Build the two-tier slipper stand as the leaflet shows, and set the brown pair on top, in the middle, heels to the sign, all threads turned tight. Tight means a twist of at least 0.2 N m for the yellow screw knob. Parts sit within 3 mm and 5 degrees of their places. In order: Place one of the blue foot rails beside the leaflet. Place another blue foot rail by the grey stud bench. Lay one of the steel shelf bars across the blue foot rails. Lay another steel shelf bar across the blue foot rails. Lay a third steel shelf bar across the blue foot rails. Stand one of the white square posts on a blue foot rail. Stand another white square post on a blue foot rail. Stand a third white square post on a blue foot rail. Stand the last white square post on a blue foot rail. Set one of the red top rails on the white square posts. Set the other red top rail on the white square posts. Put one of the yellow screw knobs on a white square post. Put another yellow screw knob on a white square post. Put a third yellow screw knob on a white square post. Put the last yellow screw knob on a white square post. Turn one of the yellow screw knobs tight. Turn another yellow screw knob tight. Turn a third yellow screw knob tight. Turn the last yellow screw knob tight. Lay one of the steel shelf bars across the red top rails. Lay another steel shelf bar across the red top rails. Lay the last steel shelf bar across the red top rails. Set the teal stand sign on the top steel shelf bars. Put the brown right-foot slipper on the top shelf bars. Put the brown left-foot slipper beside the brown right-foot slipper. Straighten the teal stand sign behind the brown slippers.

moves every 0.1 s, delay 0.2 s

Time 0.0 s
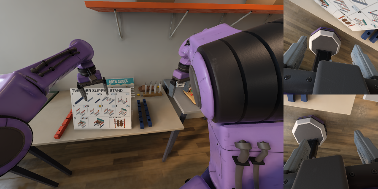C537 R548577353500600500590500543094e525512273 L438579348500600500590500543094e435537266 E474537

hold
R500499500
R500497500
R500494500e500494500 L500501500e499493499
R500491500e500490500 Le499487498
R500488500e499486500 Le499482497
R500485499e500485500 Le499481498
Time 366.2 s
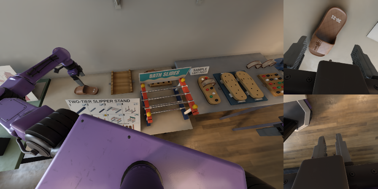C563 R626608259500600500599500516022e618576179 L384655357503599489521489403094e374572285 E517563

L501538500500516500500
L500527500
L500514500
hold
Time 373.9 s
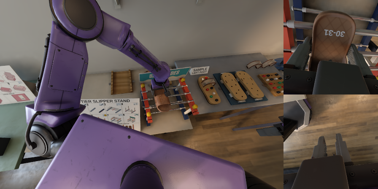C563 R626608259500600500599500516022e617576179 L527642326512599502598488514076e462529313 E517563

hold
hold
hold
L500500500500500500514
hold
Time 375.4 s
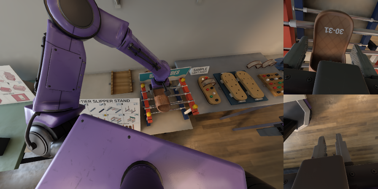C563 R626608259500600500599500516022e617576179 L526636326512599502598488514090e458524311 E517563

L499443500e476481487
L499450500e480485488
L500464500e487489492
L500480500e494494495
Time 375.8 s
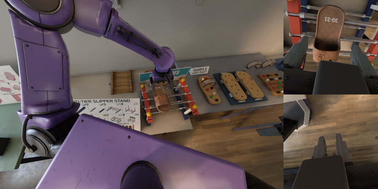C563 R626608260500600500599500516022e618576179 L526617326512599502598488514090e449518307 E517563

Le498498498
hold
hold
hold
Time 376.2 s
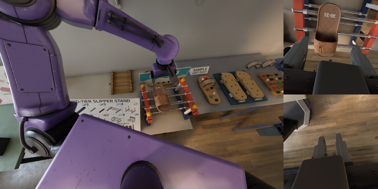C563 R626608260500600500599500516022e617576179 L526610326512599502598488514090e448516305 E517563

Le496506507
Le488516518
L500500500e482527528
Le479535532
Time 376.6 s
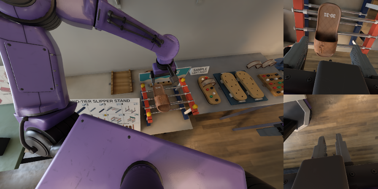C563 R626608260500600500599500516022e617576180 L526610326512599502598488514090e446518308 E517563

Le480541532
Le482544530
Le485548528
Le488548524
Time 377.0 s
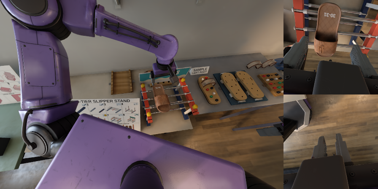C563 R626608259500600500599500516022e618576179 L526610325512599501598488514090e439531318 E517563

Le491544519
L499500501
hold
hold
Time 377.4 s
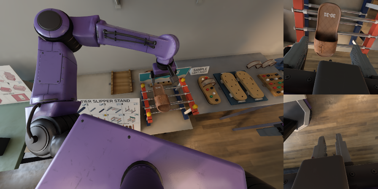C563 R626608259500600500599500516022e618576179 L526610325512599502598488514090e436546325 E517563

hold
hold
hold
B500500499
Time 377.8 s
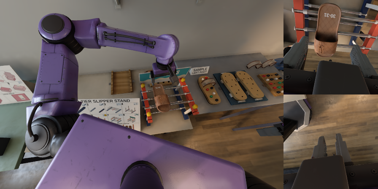C563 R626608260500600500599500516022e617576179 L526610326512599502598488514090e436546326 E517563

B500500492
L500500500 B500500480
B500500465
R501500498 L502500499 B500500452
B500500442
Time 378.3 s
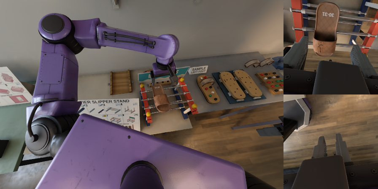C563 R626607259500600500599500516022e618576179 L526610325512599502598488514090e436546325 E517563

R501500498 B500500434
B500500428
R500500499500501500500 B500500425
B500500425
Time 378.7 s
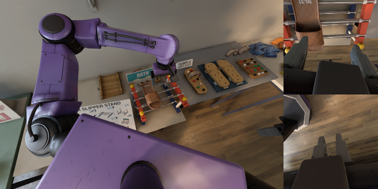C563 R626608259500600500599500516022e616576175 L526610325512599502598488514090e439546327 E517563

R500500499 B500500427
B500500431
L500500500 B500500439
B500500449
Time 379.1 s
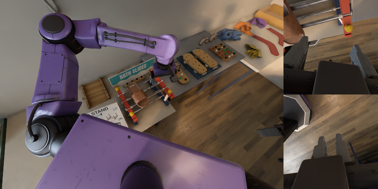C563 R626608259500600500599500515022e616576176 L526610325512599502598488514090e439546327 E517563

R499499501 B500500460
B500500473
R499499502 L498500501 B500500487
R498500502500499500500
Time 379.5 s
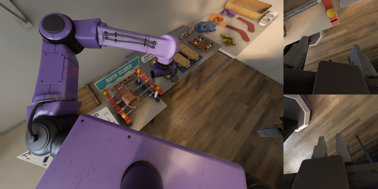C563 R626608259500600500599500515022e617576178 L526610326512599502598488514090e437546326 E517563

hold
hold
hold
hold
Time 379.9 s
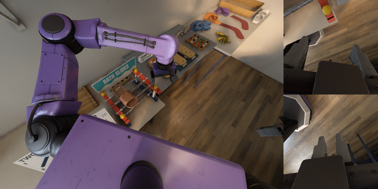C563 R626608259500600500599500516022e618576179 L526610326512599502598488514090e436546325 E517563

L490497506500504501504
L479494514500509501500
L464491525500515502500e468509499
L454490532500519502500
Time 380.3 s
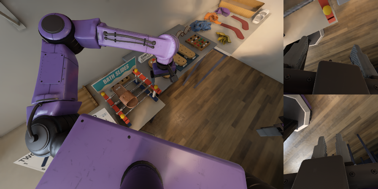C563 R626608259500600500599500516022e617576179 L524610327511599502599489512094e433546325 E517563

L447491536500522503500
L444492538500523503500e459512492
L443494539500524503500e461514491
L442495540501524503500e464515490
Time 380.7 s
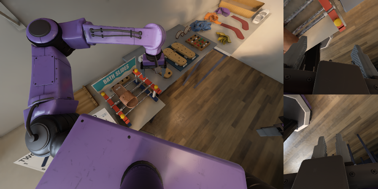C563 R626608259500600500599500516022e618576179 L509607337509600499599491489094e420550324 E517563

L442498540501524504500e468514490
L442500540501524504500e472514490
L442504540502524504500e475514490
L442506541502524503500e476515489
